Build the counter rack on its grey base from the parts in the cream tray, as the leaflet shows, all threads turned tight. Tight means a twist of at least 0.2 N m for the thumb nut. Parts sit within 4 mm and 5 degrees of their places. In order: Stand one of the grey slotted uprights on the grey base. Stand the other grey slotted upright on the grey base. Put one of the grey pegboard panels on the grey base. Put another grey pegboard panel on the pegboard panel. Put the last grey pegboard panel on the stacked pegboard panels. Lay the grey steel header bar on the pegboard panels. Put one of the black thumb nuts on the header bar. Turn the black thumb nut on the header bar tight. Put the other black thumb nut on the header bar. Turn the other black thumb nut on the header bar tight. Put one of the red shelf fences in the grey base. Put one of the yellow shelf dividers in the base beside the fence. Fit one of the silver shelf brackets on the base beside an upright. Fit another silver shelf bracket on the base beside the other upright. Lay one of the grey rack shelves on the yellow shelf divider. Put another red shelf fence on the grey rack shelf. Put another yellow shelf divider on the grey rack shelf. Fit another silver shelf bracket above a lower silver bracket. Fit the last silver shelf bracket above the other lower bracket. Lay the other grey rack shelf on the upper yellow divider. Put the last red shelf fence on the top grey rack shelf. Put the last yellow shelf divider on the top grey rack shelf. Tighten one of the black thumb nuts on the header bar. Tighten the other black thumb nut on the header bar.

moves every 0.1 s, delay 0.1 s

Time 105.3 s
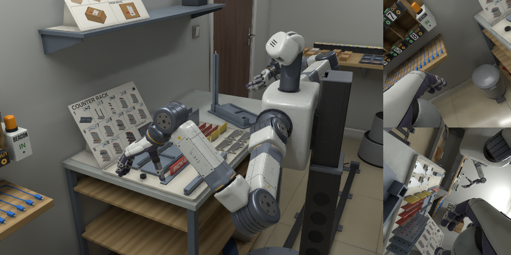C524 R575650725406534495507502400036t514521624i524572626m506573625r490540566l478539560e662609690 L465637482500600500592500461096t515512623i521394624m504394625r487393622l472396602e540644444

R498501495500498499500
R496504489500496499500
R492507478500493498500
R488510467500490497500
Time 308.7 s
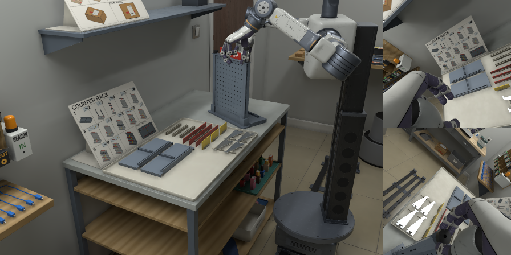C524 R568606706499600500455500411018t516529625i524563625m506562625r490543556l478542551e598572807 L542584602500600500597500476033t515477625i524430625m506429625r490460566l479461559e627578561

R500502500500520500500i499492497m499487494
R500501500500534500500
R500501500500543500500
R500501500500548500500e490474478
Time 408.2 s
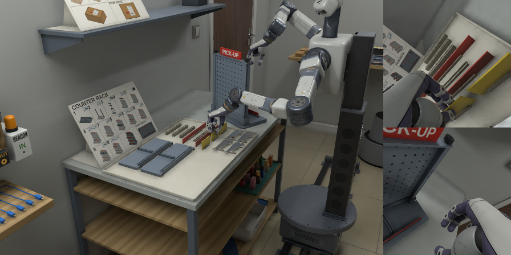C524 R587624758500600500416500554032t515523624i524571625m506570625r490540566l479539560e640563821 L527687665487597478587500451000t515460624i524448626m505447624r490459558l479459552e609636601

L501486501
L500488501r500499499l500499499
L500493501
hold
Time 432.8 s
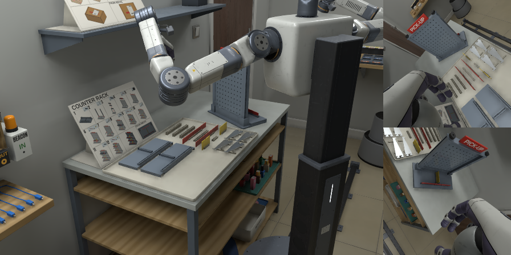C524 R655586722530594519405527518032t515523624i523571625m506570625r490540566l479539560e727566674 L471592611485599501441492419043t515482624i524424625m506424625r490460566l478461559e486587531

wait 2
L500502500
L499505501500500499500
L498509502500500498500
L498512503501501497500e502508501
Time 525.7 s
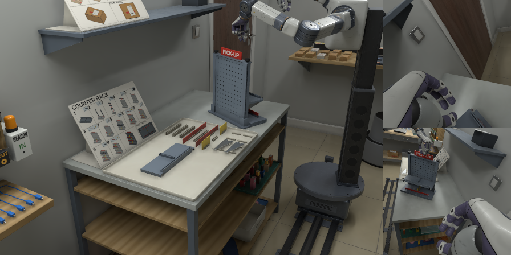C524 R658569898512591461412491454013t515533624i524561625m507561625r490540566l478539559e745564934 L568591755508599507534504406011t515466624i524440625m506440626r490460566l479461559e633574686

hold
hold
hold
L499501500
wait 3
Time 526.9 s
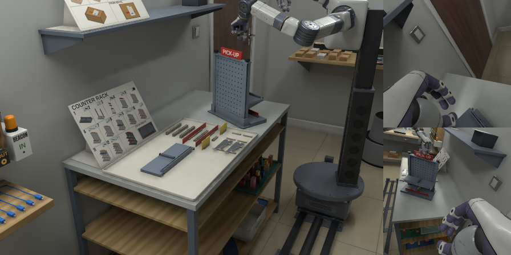C524 R656569896511591460412491454013t515533624i524561625m507561625r490540566l478539559e742564929 L567590753508600506533503406011t515466624i524440625m506440626r490460566l479461559e629574681

B512549496
B514556496
B515561496
B515563496
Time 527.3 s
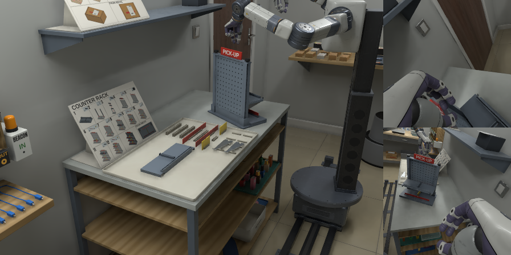C524 R648569879511591460411491455013t515533624i524561625m507561625r490540566l478539559e735564914 L556591737508599506533504406011t515466624i524440625m506440626r490460566l479461559e620574667

B516564495
B515563495
B513560496
B512554496
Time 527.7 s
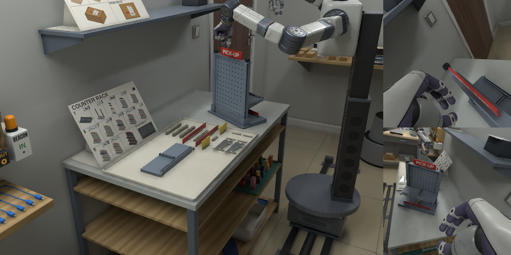C524 R635569855511591460411491456013t515533624i524561625m507561625r490540566l478539559e723564889 L542591714508599506531504405011t515466624i524440625m506440626r490460566l479461559e605574644

B511546497
B508536497
B506526498
B503514499
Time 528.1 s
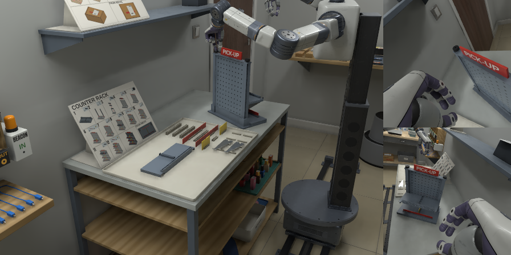C524 R625569837511591461410492457013t515533624i524561625m507561625r490540566l478539559e714564871 L531591697508599507530504405011t515466624i524440625m506440626r490460566l479461559e593574627

hold
hold
hold
hold
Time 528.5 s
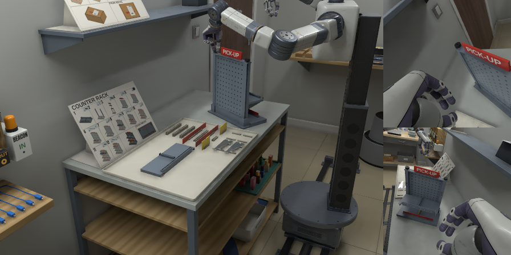C524 R624569834510591460410491457013t515533624i524561625m507561625r490540566l478539559e713564868 L529591694508599507530504405011t515466624i524440625m506440626r490460566l479461559e591574624

hold
hold
hold
hold
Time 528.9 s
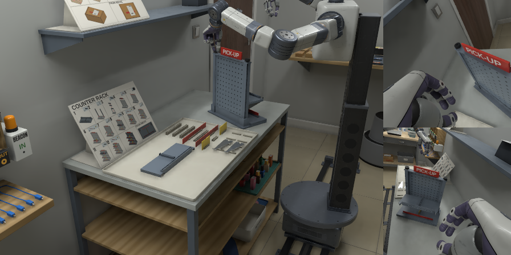C524 R624569834510591460410491457013t515533624i524561625m507561625r490540566l478539559e713564868 L529591695508599506530504405011t515466624i524440625m506440626r490460566l479461559e591574624

hold
hold
hold
L498503495500499500500
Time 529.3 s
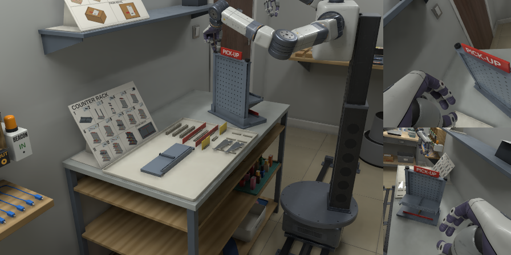C524 R624569835510591460410491457013t515533624i524561625m507561625r490540566l478539559e713564868 L530591695508599506530504405011t515466624i524440625m506440626r490460566l479461559e591574624

L496507490500497500500
L493516483500493500500
L490525478499491500500
L487537475499489500500
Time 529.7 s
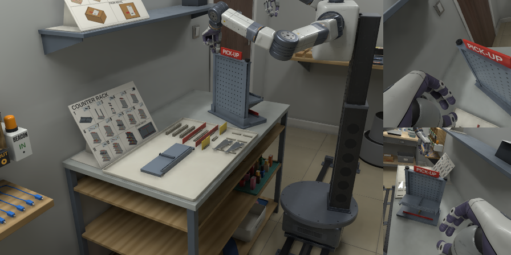C524 R624569834510591460410491457013t515533624i524561625m507561625r490540566l478539559e713564868 L528594692508599507534504406011t515466624i524440625m506440626r490460566l479461559e593574622

L484545475498487500500
L484551479498487500500
L484554483498487501500
L484554488498487501500
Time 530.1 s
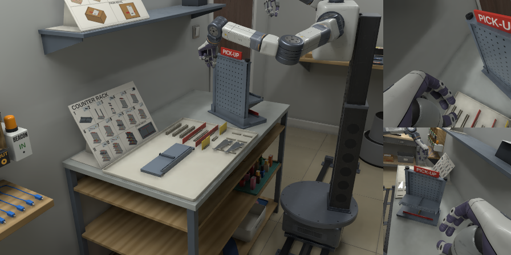C524 R624569834510591460410491457013t515533624i524561625m507561625r490540566l478539559e713564868 L522610682507600506549501413011t515466624i524440625m506440626r490460566l479461559e598579618

L484555490498487501500e503512500
L485555492498488501500e501511502
L485555494498488502500
L485556496498488502500
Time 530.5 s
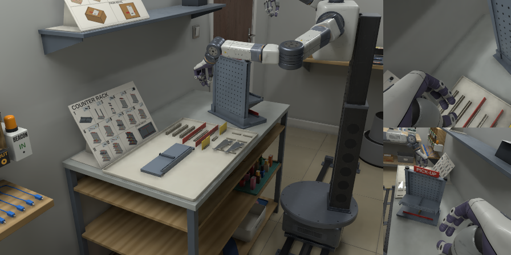C524 R624569834510591460410491457013t515533624i524561625m507561625r490540566l478539559e713564868 L516632678506600504563500422011t515466624i524440625m506440626r490460566l479461559e599584618

L485555498498488502500
L485555499498489502500
L485555500498489502500
L486552502498489501500
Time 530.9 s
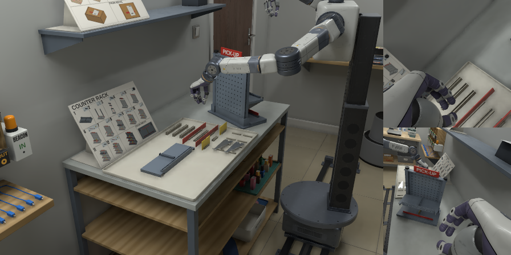C524 R624569834510591460410491457013t515533624i524561625m507561625r490540566l478539559e713564868 L510654676503600503575499434011t515466624i524440625m506440626r490460566l479461559e597591622

L487548503499490501500
L488541503499491502500
L490536502498493502500e493513519
L492528502499494501500
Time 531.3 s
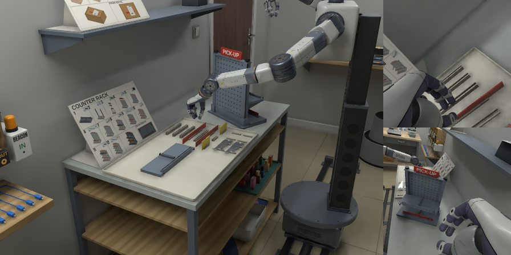C524 R624569834510591460410491457013t515533624i524561625m507561625r490540566l478539559e713564868 L505673677502600501583499444011t515466624i524440625m506440626r490460566l479461559e595600630

L494522502499495501500
L496515502
L498509501
L498504500500499500500
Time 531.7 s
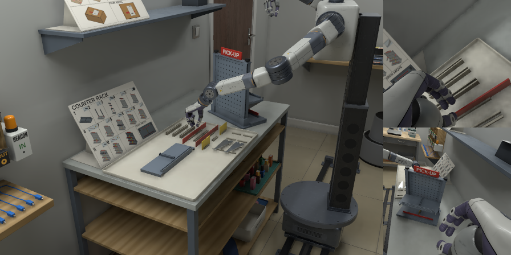C524 R624569834510591460410491457013t515533624i524561625m507561625r490540566l478539559e713564868 L502682678500600500587500450011t515466624i524440625m506440626r490460566l479461559e593604636

hold
hold
hold
hold
hold
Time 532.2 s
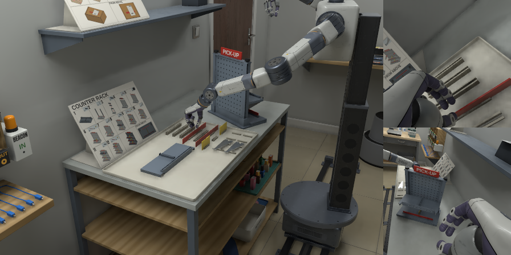C524 R624569834510591460410491457013t515533624i524561625m507561625r490540566l478539559e713564868 L502683678500600500587500451011t515466624i524440625m506440626r490460566l479461559e592604637

L500504500
L500509500
L500515500
L500517500
L500515500
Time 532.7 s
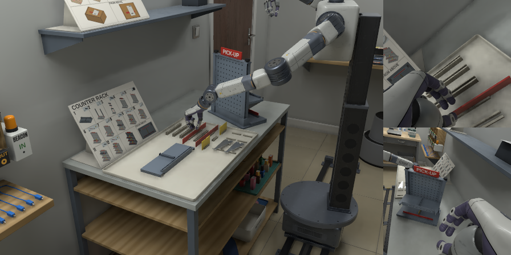C524 R624569834510591460410491457013t515533624i524561625m507561625r490540566l478539559e713564868 L502686678500600500587500451011t515466624i524440625m506440626r490460566l479461559e592606639

L501510500
L500504500
hold
hold
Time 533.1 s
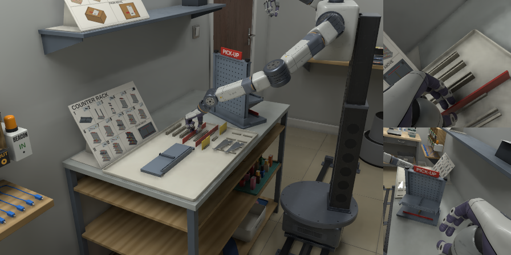C524 R624569834510591460410491457013t515533624i524561625m507561625r490540566l478539559e713564868 L502691678500600500587500451011t515466624i524440625m506440626r490460566l479461559e592608641

L500500500
hold
Lt500496500i500504500m500506499
hold
Lt500496500i500504500m500505499
Lt500496500i500504500m500504500
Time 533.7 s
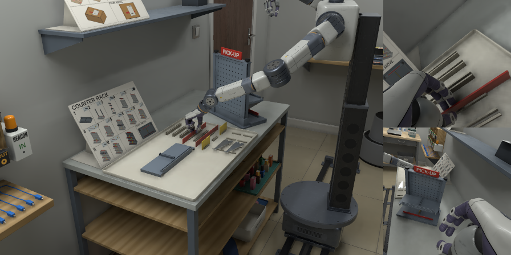C524 R624569834510591460410491457013t515533624i524561625m507561625r490540566l478539559e713564868 L502691678500600500587500451005t515464624i524443625m506444625r490460566l479461559e592608641

Lt500496500i500504500m500504500
Lt500501500i500505500m500499500
Lt500496499i499501500m500502499
Lt501488495i498503498m500505497r500500498l500500498
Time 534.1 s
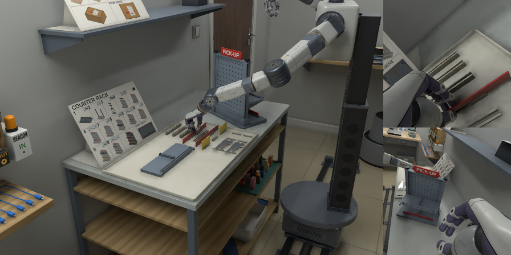C524 R624569834510591460410491457013t515533624i524561625m507561625r490540566l478539559e713564868 L502691678500600500587500451001t515462625i524447626m506446626r490460566l479461559e592608641

Lt502480492i498506496m499509495r500500497l501500497
Lt502481492i498508496r500500497
Lm499509495r500500497l501499497
Lr500500497
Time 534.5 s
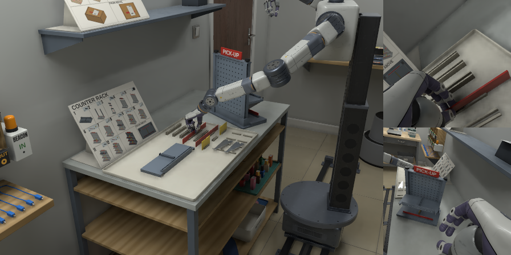C524 R624569834510591460410491457013t515533624i524561625m507561625r490540566l478539559e713564868 L502691678500600500587500451000t515460623i523447625m506447625r490460563l479461557e592608641

Lr500500497l500500498
Lr500500497l500500498
hold
Lr500499497l500499498
L500497500
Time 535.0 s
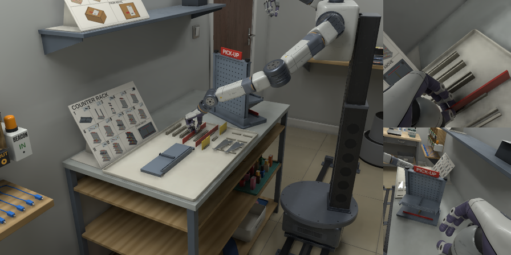C524 R624569834510591460410491457013t515533624i524561625m507561625r490540566l478539559e713564868 L502691678500600500587500451000t515459623i523447625m506447625r490460559l479460553e592608641

L500494500
L500489499t502483493r499499499l500499499
L500486500
L500486500
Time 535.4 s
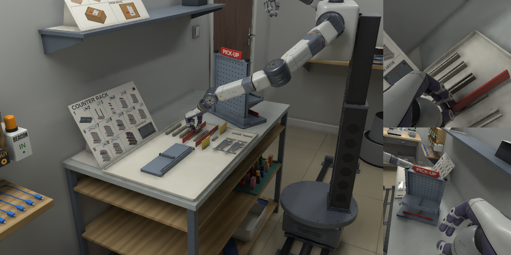C524 R624569834510591460410491457013t515533624i524561625m507561625r490540566l478539559e713564868 L502689678500600500587500451000t515459623i523446625m506447625r490459557l478459552e592607640

L500490500r500498499
hold
hold
L500500500
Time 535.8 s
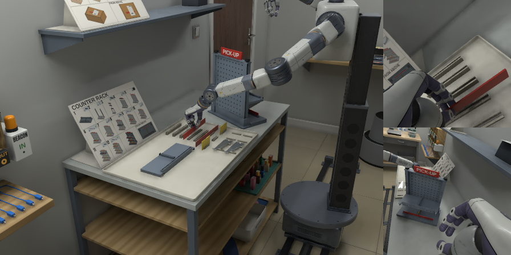C524 R624569834510591460410491457013t515533624i524561625m507561625r490540566l478539559e713564868 L502685678500600500587500451000t515459623i523446625m506447625r490457556l478458551e592605638

hold
hold
Ll501501502
hold
Ll501501501
Ll501502501
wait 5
L503497498
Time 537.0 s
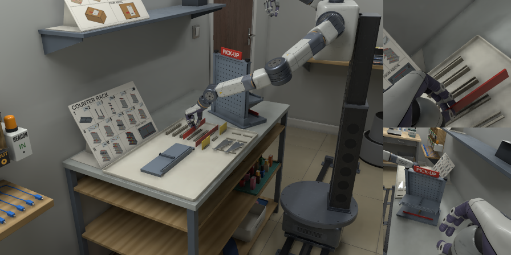C524 R624569834510591460410491457013t515533624i524561625m507561625r490540566l478539559e713564868 L502685678500600500587500451000t515459623i523446625m506447625r490457556l479461553e592605638

L507494495500500501500
L515487489501500502500
L523481484
L531475477502500502500
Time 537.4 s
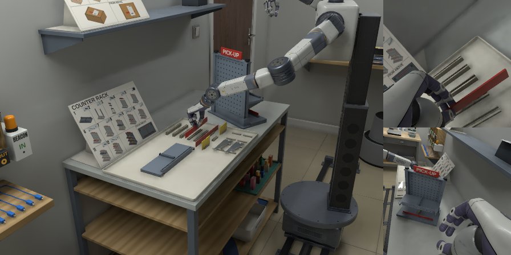C524 R624569835510591460410491457013t515533624i524561625m507561625r490540566l478539559e713564868 L505681675499600500587501451000t515459623i523446625m506447625r490457556l479461553e595603633

L535471474503500503500e529471454
L538468471503500503500
L539468469503499502500
L539468468503498502500
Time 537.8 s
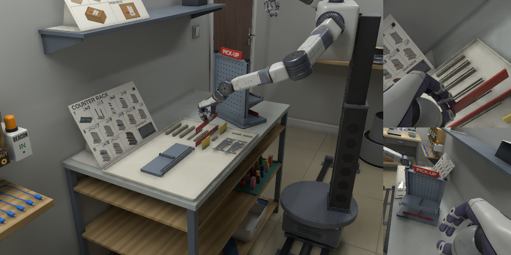C524 R624569834510591460410491457013t515533624i524561625m507561625r490540566l478539559e713564868 L519670665495600503587506451000t515459623i523446625m506447625r490457556l479461553e606593615

L538469467503497502500
L538469467502496502500
L537470467502494501500
L537469466502492501500
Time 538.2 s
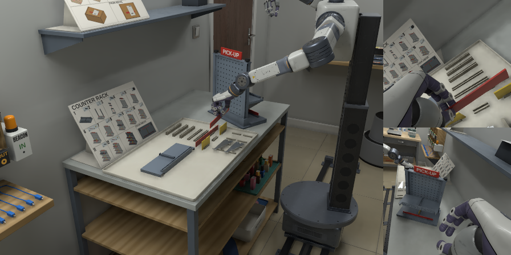C524 R624569834510591460410491457013t515533624i524561625m507561625r490540566l478539559e713564868 L534658652491599506589511455000t515459623i523446625m506447625r490457556l479461553e621577602

L536470467502491501500
L533474471502490500500
L528478476502489500500
L519484483501490500500
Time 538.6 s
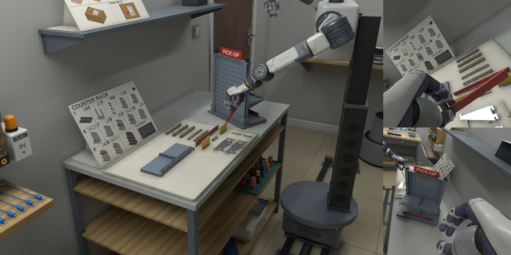C524 R624569834510591460410491457013t515533624i524561625m507561625r490540566l478539559e713564868 L547646639489599508594513467000t515459623i523446625m506447625r490457556l479461553e635558597

L511490490501493500500
L505496496
hold
hold
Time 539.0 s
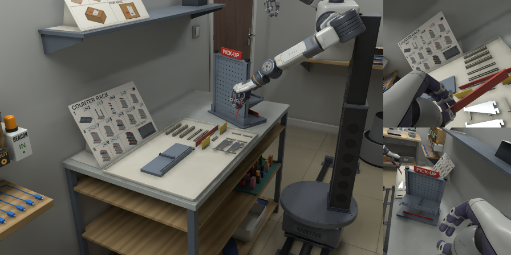C524 R624569834510591460410491457013t515533624i524561625m507561625r490540566l478539559e713564868 L552643636488599508596514475000t515459623i523446625m506447625r490457556l479461553e642552596

hold
hold
B500497500
B498490500
B495479501
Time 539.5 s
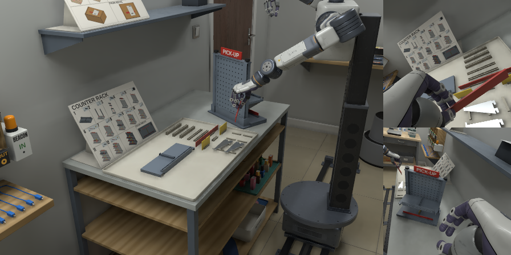C524 R624569834510591460410491457013t515533624i524561625m507561625r490540566l478539559e713564868 L552643636488599508596513475000t515459623i523446625m506447625r490457556l479461553e642552596

B493468501
B491458501
L502497504 B489449501
B488443502
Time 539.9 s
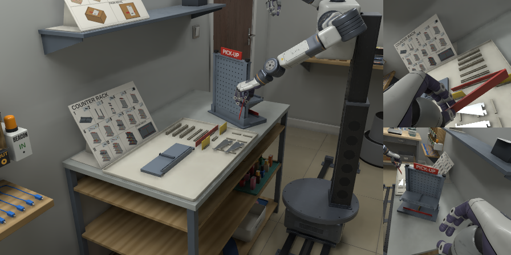C524 R630569845511591461410492457013t515533624i524561625m507561625r490540566l478539559e719564879 L558643646488599508596513476000t515459623i523446625m506447625r490457556l479461553e648552607

B487438502
B486436502
B485435502
B485435502
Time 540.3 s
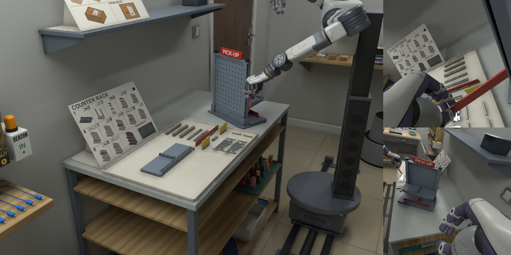C524 R642569868511591460411491456013t515533624i524561625m507561625r490540566l478539559e731564902 L572643669488599508596513476000t515459623i523446625m506447625r490457556l479461553e662552630

B486438502
B487444502
B489451502
B491460502
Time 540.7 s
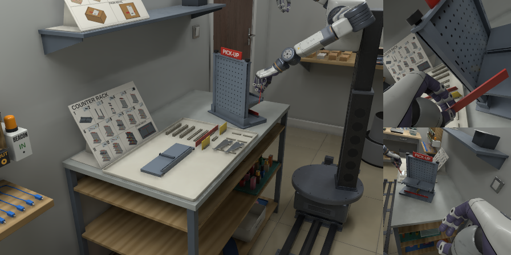C524 R656569892511591460411491456013t515533624i524561625m507561625r490540566l478539559e744564926 L586642692488599508596513477000t515459623i523446625m506447625r490457556l479461553e677552653

B493469501
B495480500
B498491500
hold
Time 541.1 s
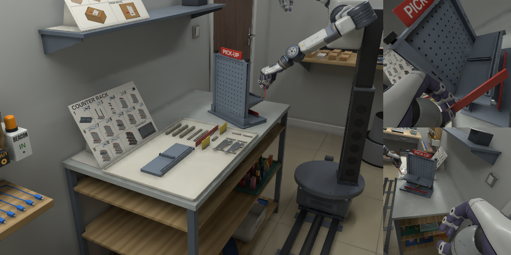C524 R663569905511591460411491455013t515533624i524561625m507561625r490540566l478539559e751564939 L594642705488599507596513477000t515459623i523446625m506447625r490457556l479461553e684552666

hold
hold
hold
hold
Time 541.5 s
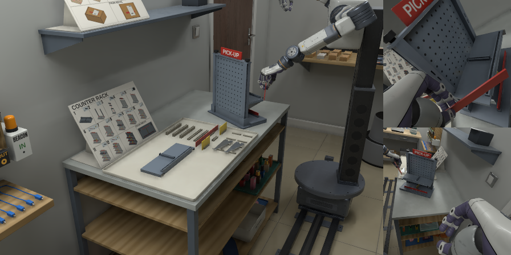C524 R662569903511591461411492455013t515533624i524561625m507561625r490540566l478539559e750564939 L593643704488599508596513477000t515459623i523446625m506447625r490457556l479461553e684552666

hold
hold
hold
hold
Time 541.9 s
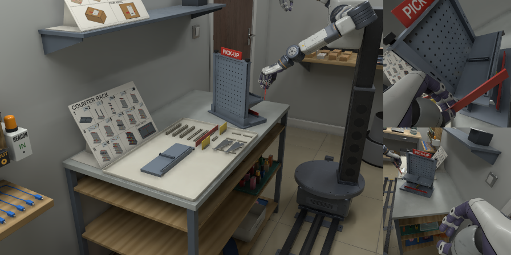C524 R663569905511591460411491455013t515533624i524561625m507561625r490540566l478539559e750564939 L594643705488599508596513477000t515459623i523446625m506447625r490457556l479461553e684552666

hold
L502498500500498500500
L503497500500496500500
L504495501500492499500
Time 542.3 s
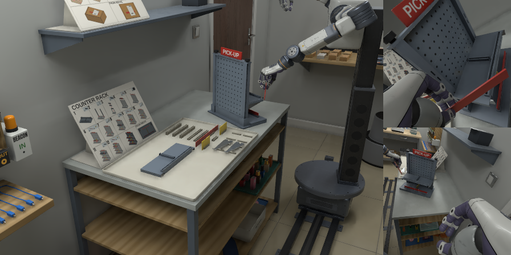C524 R662569904511591460411491455013t515533624i524561625m507561625r490540566l478539559e750564939 L594643704488599508597513478000t515459623i523446625m506447625r490457556l479461553e684552666

L504495504500488498500
L500495510499484498500
L496497517499481498500
L490500526499480498500
